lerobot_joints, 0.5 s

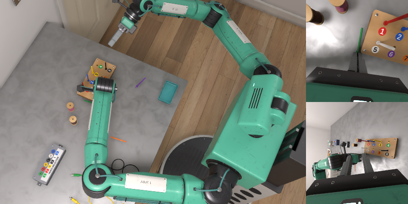R joints 78 37 -55 88 -76 66 34, 694 -84 228, 22 80 -55, 32 -60 -74, 29. L joints 95 28 -99 93 -95 81 77, 646 106 15, 15 4 -99, 21 -98 -1, 3. Torso joints 551. Camera 264 551 1457, 12 -37 -92, -87 -49 8
{"right_j1.pos": 78.0, "right_j2.pos": 36.5, "right_j3.pos": -55.2, "right_j4.pos": 87.9, "right_j5.pos": -75.7, "right_j6.pos": 66.3, "right_j7.pos": 33.9, "right_grip.pos": 26, "left_j1.pos": 94.6, "left_j2.pos": 28.0, "left_j3.pos": -98.9, "left_j4.pos": 92.6, "left_j5.pos": -95.2, "left_j6.pos": 81.4, "left_j7.pos": 77.2, "left_grip.pos": 2, "t1.pos": 551.4}

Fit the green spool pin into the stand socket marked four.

{"right_j1.pos": 77.9, "right_j2.pos": 35.9, "right_j3.pos": -55.6, "right_j4.pos": 87.7, "right_j5.pos": -76.2, "right_j6.pos": 65.8, "right_j7.pos": 34.0, "right_grip.pos": 26, "left_j1.pos": 99.7, "left_j2.pos": 30.2, "left_j3.pos": -94.5, "left_j4.pos": 97.2, "left_j5.pos": -92.9, "left_j6.pos": 83.5, "left_j7.pos": 74.9, "left_grip.pos": 0, "t1.pos": 551.3}
